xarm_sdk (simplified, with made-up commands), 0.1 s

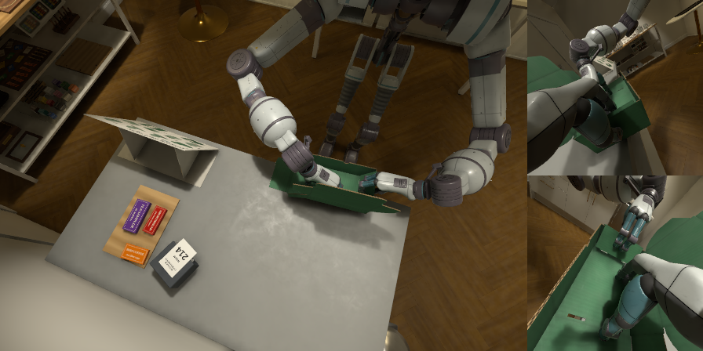R 673 -71 871, 1 2 -100, 7 100 2, 110, tips 21 -7 154, 29 124 155, 5 124 154. L 625 100 903, 3 -29 -96, -9 95 -29, 27, tips 21 -38 152, 29 -84 154, 6 -86 154. Base. Camera 1076 -120 1893, -34 -18 -93, -36 93 -5
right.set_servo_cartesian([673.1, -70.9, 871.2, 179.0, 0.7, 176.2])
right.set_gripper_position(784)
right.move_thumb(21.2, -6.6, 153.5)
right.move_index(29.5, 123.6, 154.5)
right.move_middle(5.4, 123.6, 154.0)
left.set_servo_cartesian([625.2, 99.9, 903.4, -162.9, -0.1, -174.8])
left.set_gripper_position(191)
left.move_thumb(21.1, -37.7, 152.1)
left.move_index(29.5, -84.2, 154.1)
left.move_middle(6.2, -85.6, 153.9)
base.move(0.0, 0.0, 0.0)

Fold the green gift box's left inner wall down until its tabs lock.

right.set_servo_cartesian([673.9, -72.7, 857.6, 178.7, 0.2, 175.9])
right.set_gripper_position(677)
right.move_thumb(22.0, 1.0, 155.0)
right.move_index(29.4, 123.6, 154.5)
right.move_middle(5.0, 119.9, 155.4)
left.set_servo_cartesian([627.7, 97.5, 881.3, -171.6, -0.1, -175.1])
left.set_gripper_position(108)
left.move_thumb(22.2, -41.6, 151.7)
left.move_index(29.5, -79.2, 153.6)
left.move_middle(6.2, -85.4, 154.0)
